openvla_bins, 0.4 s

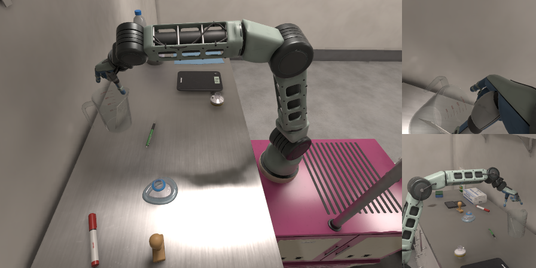R -300 -159 727, -13 56 82, -89 -42 15, 60, tips 12 -10 103, 13 88 104, 5 36 63, -8 34 55, -18 33 50. Camera 619, 3 -69 -72

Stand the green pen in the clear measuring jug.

175 133 137 91 107 106 97 128 141 117 129 114 118 128 128 128 128 128 128 128 128 128
